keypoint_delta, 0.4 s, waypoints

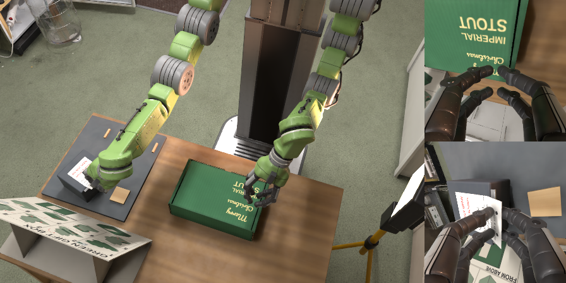R -355 1048 573, -44 85 30, 70 53 -48, 1, tips 18 -8 148, 18 8 148, -18 8 148, -18 -8 147. L 117 1008 489, -35 90 -27, 90 24 -36, 4, tips 19 10 147, 18 -10 147, -18 -10 147, -18 11 147. Base. Camera 1910, 0 83 56, 100 1 0

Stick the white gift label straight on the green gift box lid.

R498499501504502499498497503t500520489i500476485m500476486r500523486 L500500500503501498495499501t500500500i500500500m500500500r500500500 B500500500
